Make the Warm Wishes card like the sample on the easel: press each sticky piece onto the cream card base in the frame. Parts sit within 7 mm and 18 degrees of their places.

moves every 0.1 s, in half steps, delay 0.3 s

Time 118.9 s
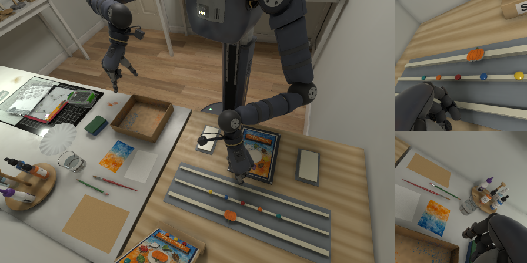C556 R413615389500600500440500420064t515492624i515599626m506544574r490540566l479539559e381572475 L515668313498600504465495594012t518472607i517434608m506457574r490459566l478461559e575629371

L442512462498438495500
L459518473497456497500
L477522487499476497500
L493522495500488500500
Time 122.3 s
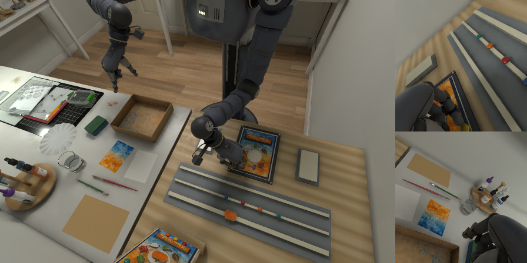C556 R413615389500600500440500420064t515492624i515599626m506544574r490540566l479539559e381572475 L515667322502600499407502535002t518466606i519443608m507456565r490459558l479459553e536641394

L579504588e582500585
L573510581501500498500e585492577
L562518566e578484564
L539524543e553484545
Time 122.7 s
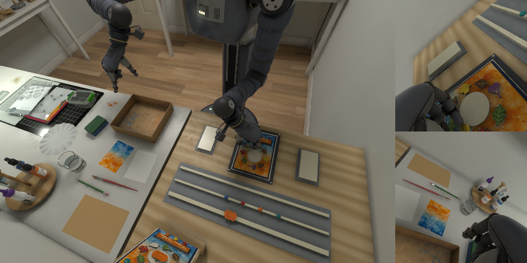C556 R413615389500600500440500420064t515492624i515599626m506544574r490540566l479539559e381572475 L533668342502600499406502535002t518466606i519443608m507456564r490459558l478459552e550644417

L520526521
L506522507
L502514501
L500506500
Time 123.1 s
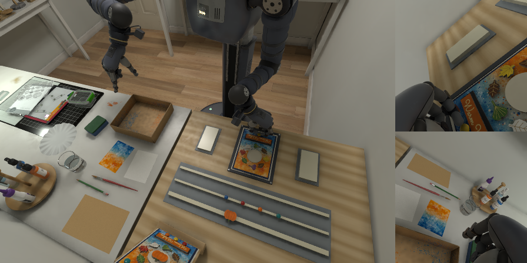C556 R413615389500600500440500420064t515492624i515599626m506544574r490540566l479539559e381572475 L546670355502600499407503535002t518466606i519443608m507456564r490459558l478459552e566641431

hold
hold
L500498500t500498499i500503499r500499500
Lt500499500i500501500r500499500
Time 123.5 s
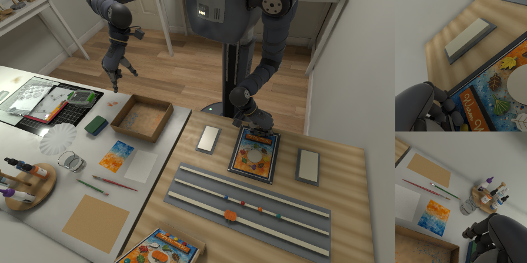C556 R413615389500600500440500420064t515492624i515599626m506544574r490540566l479539559e381572476 L547674357503600500407503535002t518466606i519443608m507456564r490459558l478459552e567641433

L500496500t500501500i500499500r500501500
L498496499t500503500i500497500r500501500
L496492500500500504500t500505500i500495500
L492486503503500508500t500503500i499494500m500501504r500500502l500501502
